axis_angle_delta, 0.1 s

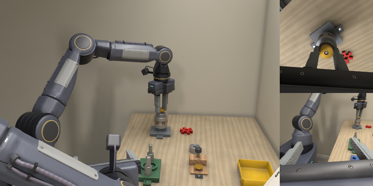R 353 -61 203, -38 92 -12, 92 39 2, 110. L 416 571 109, 0 0 -100, 60 80 0, 30. Base. Camera 550 -707 560, -16 94 -29, 99 17 0

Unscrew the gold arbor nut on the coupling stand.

right position: 0.0 0.0 0.0
left position: -0.1 0.0 0.0; rotation: 0.00 0.00 1.00 28.0; gripper: 0.0
base: 0.0 0.0 0.0
